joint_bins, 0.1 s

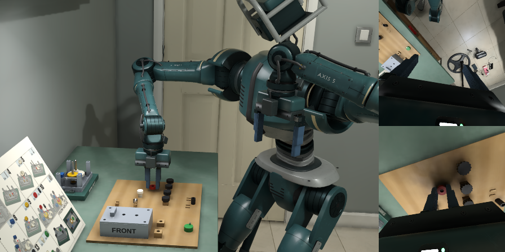R joints 88 58 -117 122 73 -67 21, 348 -236 29, 0 0 -100, -73 69 0, 21. L joints 110 66 -79 130 115 -107 68, 308 248 314, 0 0 -100, 0 100 0, 110. Torso joints 362. Base. Camera 1094 943 671, -58 -76 -30, -80 59 3

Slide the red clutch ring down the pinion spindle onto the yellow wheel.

136 132 134 134 138 119 128 0 128 128 128 128 128 128 128 255 128 128 128 128
